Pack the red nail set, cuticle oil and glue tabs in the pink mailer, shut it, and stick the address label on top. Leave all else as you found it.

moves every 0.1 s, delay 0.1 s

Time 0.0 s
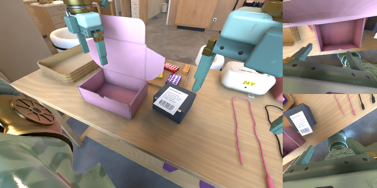C544 R539538283500600501570500429110e583492227 L462547344500600500570500428110e400497306 E545544

hold
R499497499 L499497499e501492496
R499491498e497491497 L499491499e504478490
R499483498e494483495 L498483498501500499500e505467487
R499476498501500499500e492477493 L498476498e505462487
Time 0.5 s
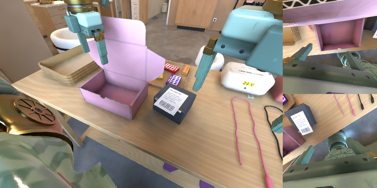C544 R539537284500600500570500429110e584492227 L462547345500600500570500428110e402495305 E545544

R498472498e490474493 L499472498e506462490
R499473499e490475493 L500472499e506466493
R500477500e492478494 L500476500e504471495
R500481500e494480496 L500480500e502475497
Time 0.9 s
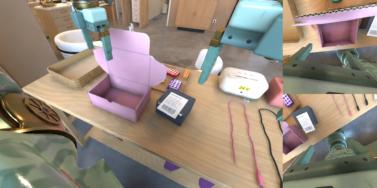C544 R543536287501600501570500429110e583491228 L466545348501600500570500428110e408488304 E545544

R500481500e494481496 L500481500e501476499
R500481500e494480496 L499481500e502476499
R501480500e494480496 L500480500e502476499
R501480500e494480496 L501480500500500500500e503476500
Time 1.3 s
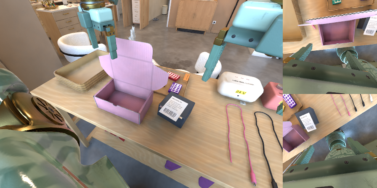C544 R546537291501600501570500429110e584492229 L469546352501600500570500428110e413486306 E545544

R500483500500500501500e495481497 L501483500e503477501
R500489501e497485499 L500489501e502480503
R501496501 L500495501500500500500e502489502
Le501498501
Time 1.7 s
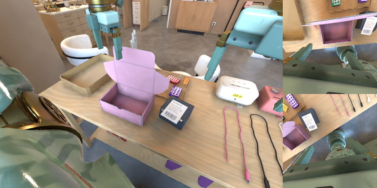C544 R549539294500600501570501429110e585493231 L472549355501600500570500428110e417485309 E545544

L501500500
R500498500500500500500
hold
hold
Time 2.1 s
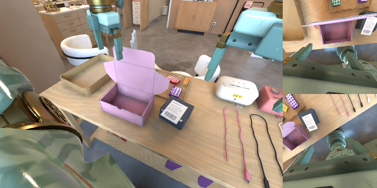C544 R549539294500600501570501429110e585493231 L473549355501600500570499428110e417485310 E545544

hold
R498500500500501502500
R494500500501502505500e503501498
R491500501502503508500e505502497
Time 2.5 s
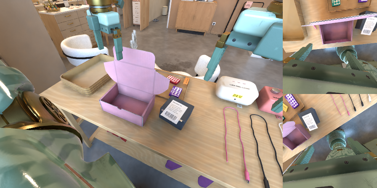C544 R549539294498600501570502428110e585493231 L473549355501600500570499428110e417485309 E545544

R489500501502504510500e507503496
R486499502503506513500e510505495
R483497502503507516500e512506494
R480495502503509519500e513508494
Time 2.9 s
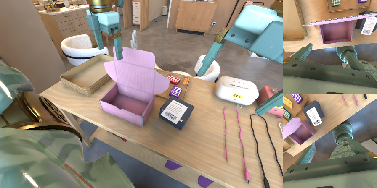C544 R543539295481598506563517424110e588494229 L473549355501600500570499428110e417485309 E545544

R478491504502512523500e515509492
R476486504501514526500e516510491
R476480505500516529500e517511490
R477474506498519532500e518513489
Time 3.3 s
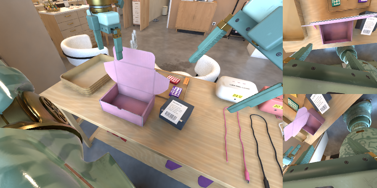C544 R533535297450585515538537415110e594498226 L473549355501600500570499428110e417485309 E545544

R481467509496521535500e518514488
R486461510493523538500e519516486
R494455513490525542500e520518485
R505451515486526545500e520519483
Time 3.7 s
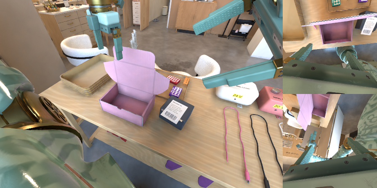C544 R526520301420551531487536408110e601503221 L472549355501600500570499428110e417485309 E545544

R518451517483527547500e519519482
R532453520480528549500e519521480
R546459521477528552500e518522478
R558470520474527553500
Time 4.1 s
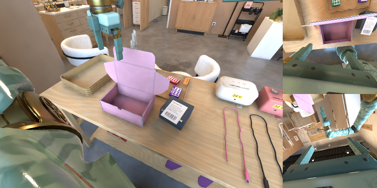C544 R536500309419503559442483421110e609511214 L473549355501600500570499428110e417485310 E545544

R568484519472526554500
R576500516471526556500
R579517510471526556500
R579533503470526554500e510520475
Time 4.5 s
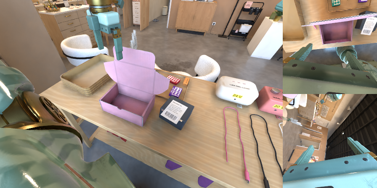C544 R567495317457482588464414465110e615520204 L473549355501600500570499428110e417485309 E545544

R575547494470526552500e508519475
R567559484471527550500e507520474
R558568473471527547500e505517473
R547572464471527544500e503513474
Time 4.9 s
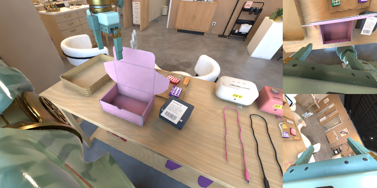C544 R598517313501509600535407508110e619528192 L473549355501600500570499428110e417485309 E545544

R535572456471526540500e502513475
R524571448471525537500e501514475
R515568442471525533500e499510477
R507560439472523528500e498509479
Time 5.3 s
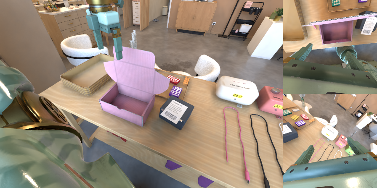C544 R611548292517555582585450515110e620535181 L472548355501600500570499428110e416485309 E545544

R500552437473521524500e498509478
R496544437474519520500e497506481
R493536439475517516500e497506481
R491529442477515514500e496504485
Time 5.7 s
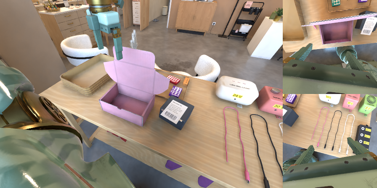C544 R611570266514586549599485499110e619539170 L472549355501600500570499428110e416485309 E545544

R491523446479513511500e496504485
R491517452481510509500e496504487
R492513458483508507500e497503489
R493509463485507505500e497502491
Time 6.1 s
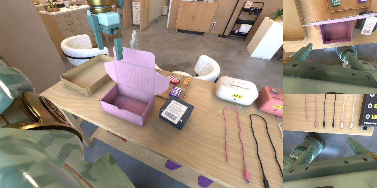C544 R608580244505598521599498483110e617541163 L473549355501600500570499428110e417485310 E545544

R494507468488506504500e497502492
R495505475490504503500e498501493
R496503481492503502500e499501496
R497501486495502501500e498499497
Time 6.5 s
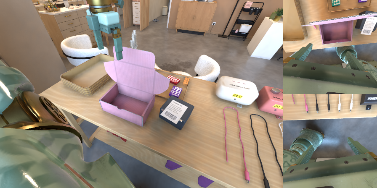C544 R605583231501600504597500475110e616542159 L472549355501600500570499428110e417485310 E545544

R498501492497501501500e499500498
R499500497
R500500499499500500500
hold
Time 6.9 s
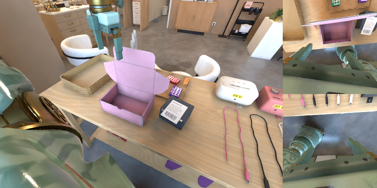C544 R605583228500600500597500474110e615542158 L473549355501600500570499428110e417485310 E545544

hold
hold
B501500504
B503499513
B505498525
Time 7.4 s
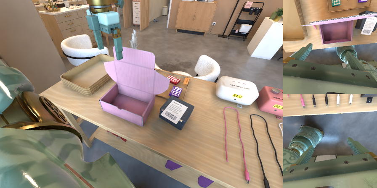C544 R605583228500600500597500474110e615542158 L473549355501600500570500428110e417485310 E545544

B507497535
B510497545
B512496554
B513496561
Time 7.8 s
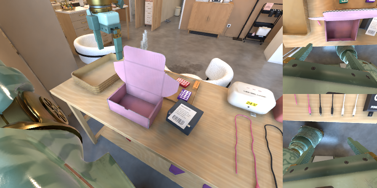C544 R605583228500600500597500474110e615542158 L473549355501600500570500428110e417485310 E545544

B515496568
B516495573
B516495577
B517495578
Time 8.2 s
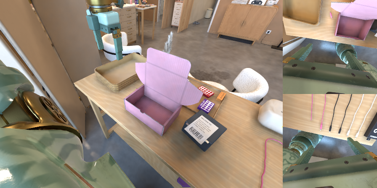C544 R605583228500600500597500474110e615542158 L473549355501600500570499428110e417485309 E545544

B517495579
B517495577
B516496574
B515496569
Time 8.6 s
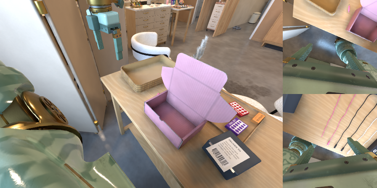C544 R605583228500600500597500474110e615542158 L472549355501600500570499428110e416485309 E545544

B513496562
B512496555
B510496547
B508497537
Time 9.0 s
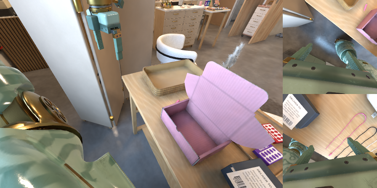C544 R605583228500600500597500474110e615542158 L473549355501600500570499428110e417485309 E545544

B506498527
B503499516
hold
hold
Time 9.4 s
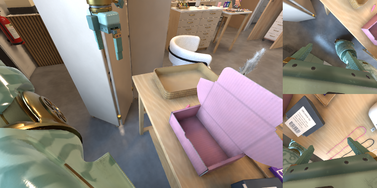C544 R605583228500600500597500474110e615542158 L473549355501600500570499428110e416485309 E545544

hold
hold
hold
hold
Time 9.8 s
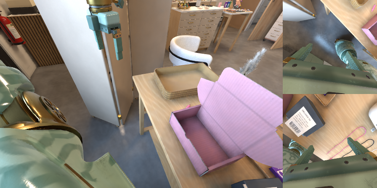C544 R605583228500600500597500474110e615542158 L473549355501600500570499428110e417485309 E545544

hold
E489501
E465502
E433504
E400505
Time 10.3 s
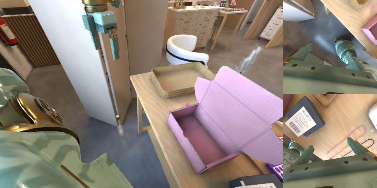C544 R605583233500600500598500478110e618542163 L467549353501600500573499432110e413485305 E543544

E375507
E361507
E362508
E375507
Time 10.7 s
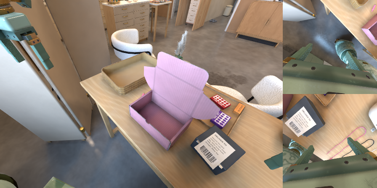C546 R591582281500600500596500526110e636541226 L413548323501600500596499474110e388484256 E515545

E401506
E436503
hold
hold
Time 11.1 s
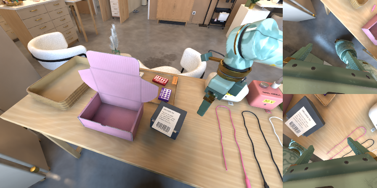C547 R558582317500600500574500567110e623540288 L380548274500600501598499520110e388484202 E488547

hold
hold
hold
hold
R490507521501497502495
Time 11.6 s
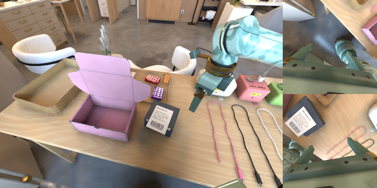C547 R554582319500600500571500571110e621540294 L378548268500600501597499525110e390484197 E485547

R481514543502495503489
R477518552503494503500
R477517552503494504495
R477517551504494504500
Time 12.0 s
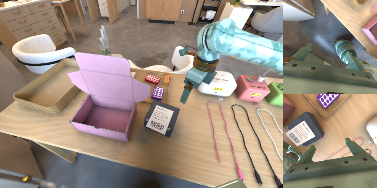C547 R548587334497600502566501575099e613545301 L378548268500600501597500525110e390483197 E485547

R477517551504494504495
R477517551504494504500
R477517551504494504494
R477517551504494504500
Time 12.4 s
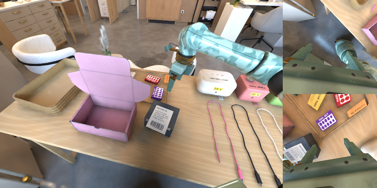C547 R538594356491599505559502581089e599552310 L378548268500600501597500525110e390483197 E485547

R477516552504494504495
R477517551504494504500
R477518549504494503500
R483524537504496502500
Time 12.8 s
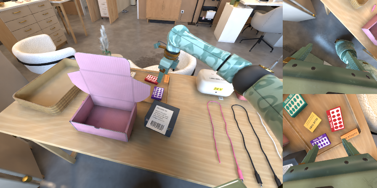C547 R528602379484599507551502586078e579557317 L378547268500600501597500525110e390483197 E485547

R490527522503497501500
R497518510
R499506504502500501497
R500500501502501501497
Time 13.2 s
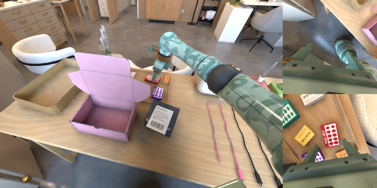C547 R523611390482598508547501588078e564558319 L378548268500600501597500525110e390483197 E485547

R500500500501500500497
hold
hold
hold
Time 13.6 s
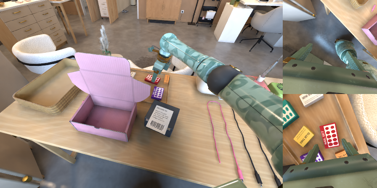C547 R523612390482598510547500588075e564559319 L378548268500600501597499525110e390484197 E485547

hold
hold
R493502507
R485504514
R486507512
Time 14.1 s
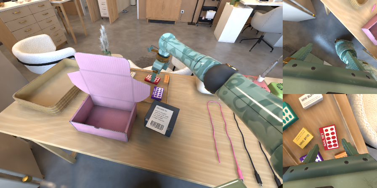C547 R521612392481598510547500588075e561558320 L378547268500600501597500525110e390484197 E485547

R494512504
R499512500500500500497
R501509500
R500504500501500499497e497501499
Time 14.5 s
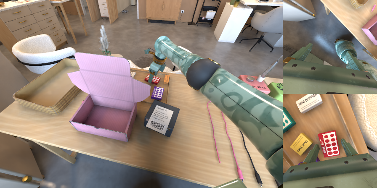C547 R518617394481598509547501588072e546553319 L378547268500600501597500525110e390484197 E485547

R500502499e503504501
R501500499500500500497e502502500
Re500500501
R500500500500500500497
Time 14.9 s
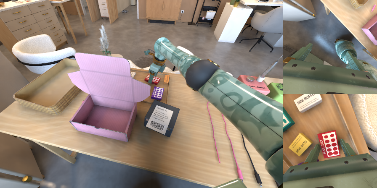C547 R518618394482598510547500588066e545554319 L378548268500600501597499525110e390484197 E485547

hold
R500499500500500500497
Re501500500
R500499499500500500497
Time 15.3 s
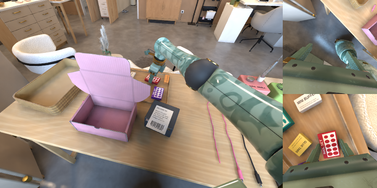C547 R518618394482598510547500588060e545553319 L378548268500600501597499525110e390484197 E485547

hold
R500500499500500500497
hold
R500492499
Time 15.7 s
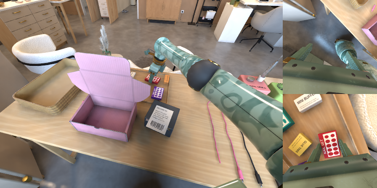C547 R518618394482598510547500588055e547554319 L378547268500600501597499525110e390483197 E485547

R501478497
R503469492500501500500
R505472482500504501500
R507477474499507501500
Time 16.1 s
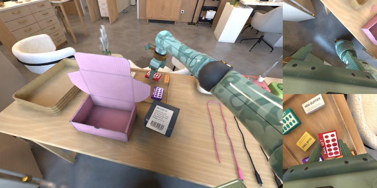C547 R519609392482598511548499588055e556556320 L378547268500600501597499525110e390483197 E485547

R508480469499508500500
R510479461499510500500
R512478451499512501500
R514477446499512501500
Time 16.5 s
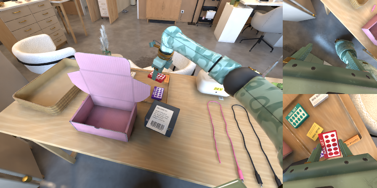C547 R523600377484598513560499580055e577559317 L378547268501600501597499525110e390483197 E485547

R514478445499512500500
R513478445499513500500
R512478445498513500500
R510479444498513500500
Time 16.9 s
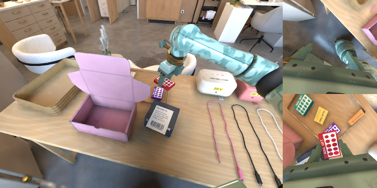C547 R528590353486598517574499567055e596555311 L378547268501600501597499525110e390483197 E485547

R506483443498513500500
R501487442498513500500
R496490441499513500500
R490494442499513500500
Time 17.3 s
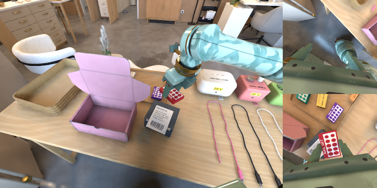C547 R530584329489598519586499551055e605546307 L378547268500600501597499525110e390483197 E485547

R483498444498513500500
R471502454498515500500
R458505467499517500500e439485529
R448508485499516500500e431490526
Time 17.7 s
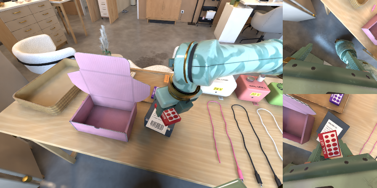C547 R520584307494598520595500532055e597539313 L378547268500600501597500525110e390483197 E485547

R443509502499515500500e434497519
R443509513500514501500e439502511
R443509516500513501500e443504506
R443509517500512501500e445505501
